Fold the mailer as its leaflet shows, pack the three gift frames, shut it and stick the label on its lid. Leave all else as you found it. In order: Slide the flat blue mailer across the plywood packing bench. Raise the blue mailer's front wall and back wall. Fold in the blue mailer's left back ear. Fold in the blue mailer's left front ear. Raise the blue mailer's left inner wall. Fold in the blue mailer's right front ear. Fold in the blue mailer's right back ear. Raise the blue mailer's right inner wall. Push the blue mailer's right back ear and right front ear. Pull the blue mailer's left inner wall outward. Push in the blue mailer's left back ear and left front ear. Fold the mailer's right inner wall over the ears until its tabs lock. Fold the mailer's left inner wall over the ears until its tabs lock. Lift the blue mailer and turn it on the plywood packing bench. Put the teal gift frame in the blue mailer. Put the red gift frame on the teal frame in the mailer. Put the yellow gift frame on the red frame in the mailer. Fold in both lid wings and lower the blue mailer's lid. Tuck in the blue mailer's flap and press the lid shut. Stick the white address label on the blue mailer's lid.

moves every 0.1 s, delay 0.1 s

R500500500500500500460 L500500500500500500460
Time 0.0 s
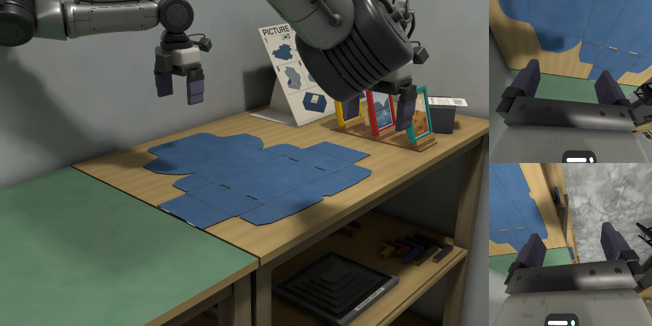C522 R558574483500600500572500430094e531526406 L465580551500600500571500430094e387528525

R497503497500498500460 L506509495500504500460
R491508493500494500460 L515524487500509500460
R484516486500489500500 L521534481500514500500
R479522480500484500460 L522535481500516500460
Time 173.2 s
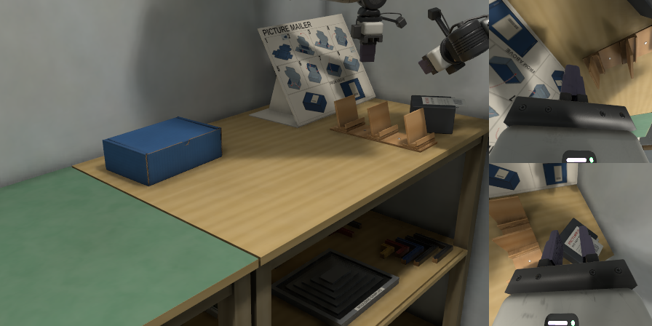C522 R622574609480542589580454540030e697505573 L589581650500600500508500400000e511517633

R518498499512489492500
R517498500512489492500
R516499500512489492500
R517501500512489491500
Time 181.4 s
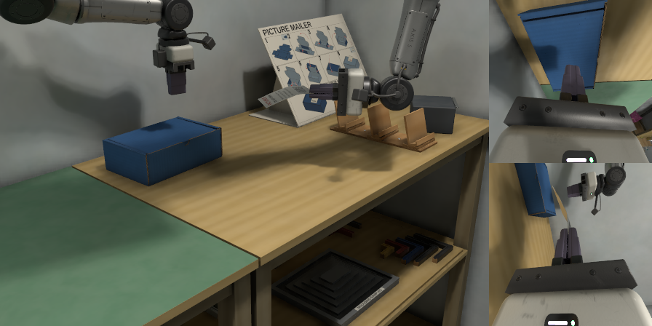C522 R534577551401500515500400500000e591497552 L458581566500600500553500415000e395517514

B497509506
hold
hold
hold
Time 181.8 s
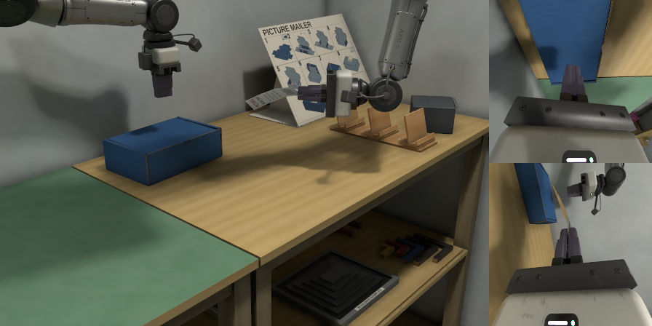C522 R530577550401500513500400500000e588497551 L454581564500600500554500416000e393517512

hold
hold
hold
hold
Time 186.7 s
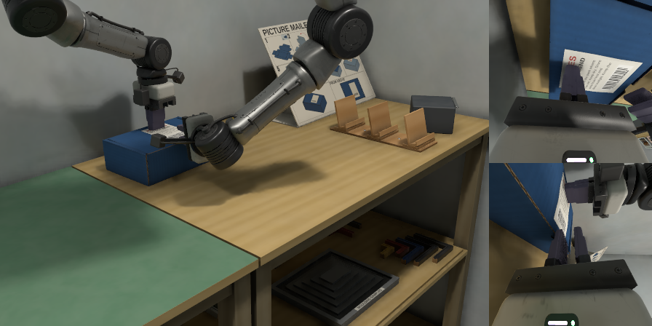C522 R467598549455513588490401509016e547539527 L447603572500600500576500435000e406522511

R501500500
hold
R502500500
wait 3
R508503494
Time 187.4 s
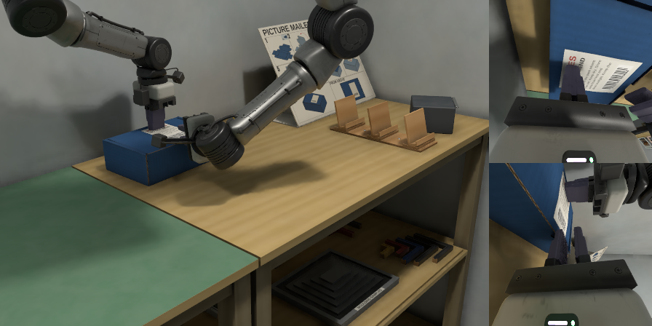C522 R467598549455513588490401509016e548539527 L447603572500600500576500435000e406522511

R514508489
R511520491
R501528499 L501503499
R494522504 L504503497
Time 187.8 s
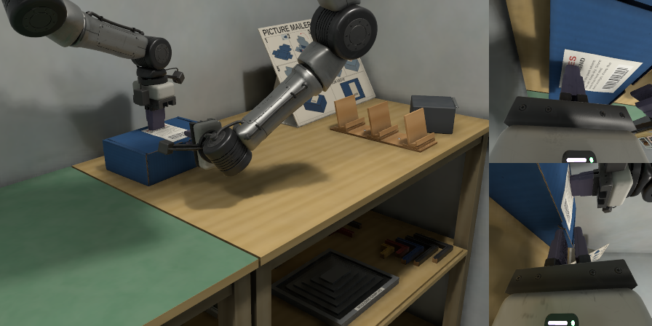C522 R471604546455513588490401509016e546541523 L447603572500600500576500435000e406522511

R494510506 L509503493
R497502503 L517503486
R500501500 L521504482e503504495
L522504480499500499500
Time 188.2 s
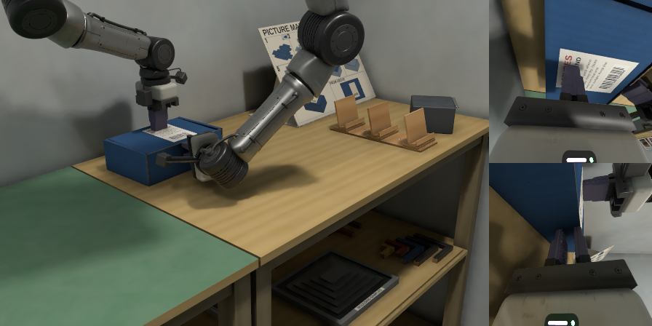C522 R469608548455512588490401509016e543542523 L449603570499600501576501435000e406523510

L522504480
L523504479
L523504480
R499500502 L519504483
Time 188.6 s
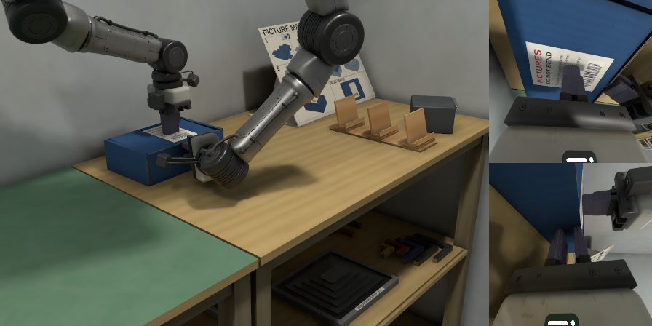C522 R469608547455512588490401509016e542542523 L459604562499600501576502435000e408526506

L514504487
L510504491
hold
hold
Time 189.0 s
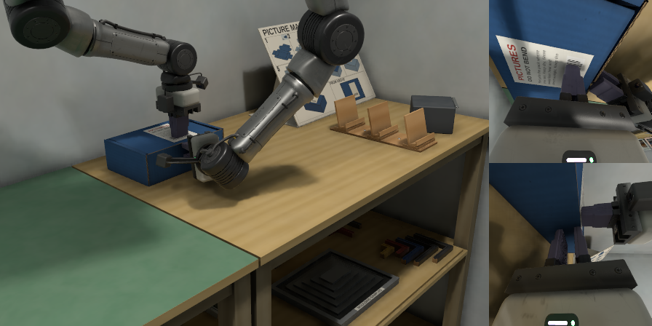C522 R469608547455512588490401509016e542542523 L462604559499600501576502435000e409527505

hold
R502499496 L504496496
R508498491500500500540 L503486497499500499540
R521496490500500500540 L495468504499500499540
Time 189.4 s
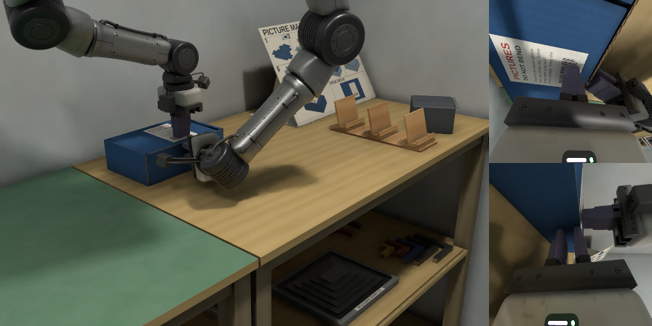C522 R470608546455512588490401509016e543542522 L464603558500600500576501435000e409527505

R533493495500500500540 L488454510500500500540e473487510
R539492499500500500540 L485446514500500500540
R540492499500500500533 L487449512500500500540
R539492498e529486507 L491468507499500500540
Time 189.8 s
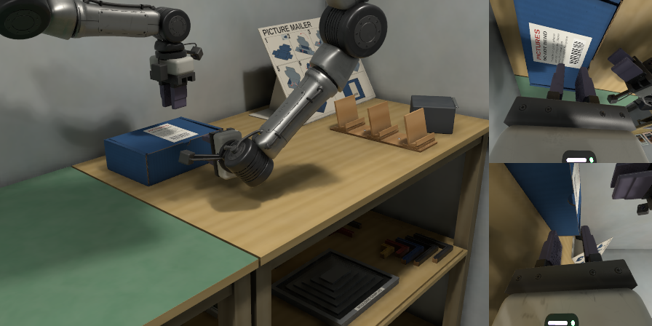C522 R483605544455513588490401509040e553539523 L459584562500600500576500435026e400522508

R537493497e525487506 L496488503499500500539
R524496498
R508498499 L500500500
hold
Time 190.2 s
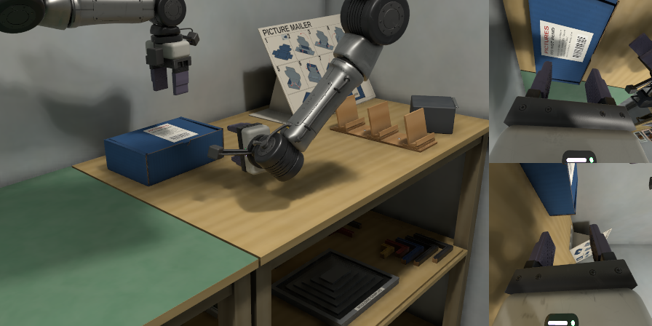C522 R495602543455513588490401509060e563534525 L458578563500600500576500435067e396520510

hold
hold
hold
hold
hold
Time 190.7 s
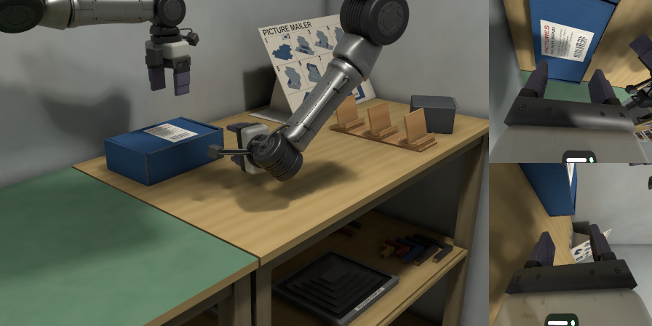C522 R495602543455513588490401509060e563534525 L458578563500600500576500435070e396520510

hold
hold
L501500501
hold
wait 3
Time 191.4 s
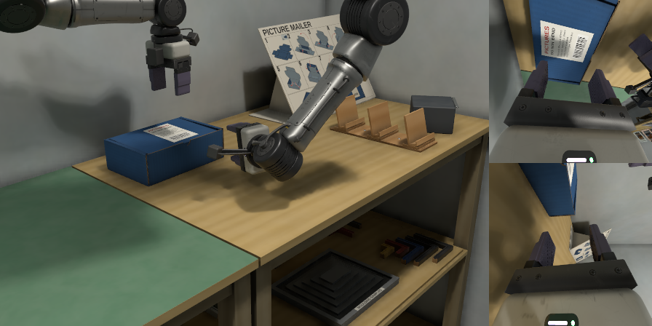C522 R495602543455513588490401509060e563534525 L458578563500600500576500435070e397520510

hold
hold
hold
hold
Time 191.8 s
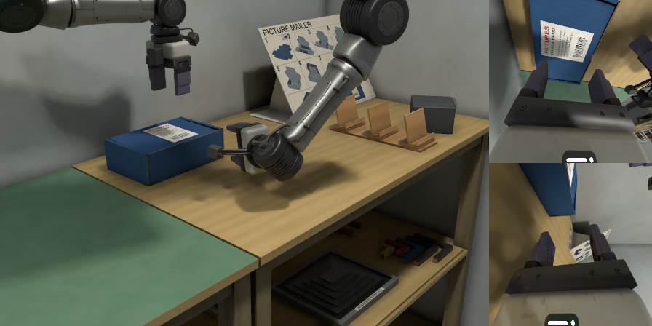C522 R495602543455513588490401509060e563534525 L458578563500600500576500435070e397520510

hold
hold
hold
hold
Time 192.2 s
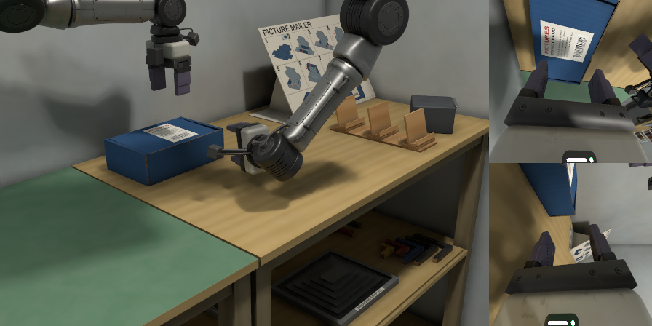C522 R495602543455513588490401509060e563534525 L458578563500600500576500435070e397520510

done
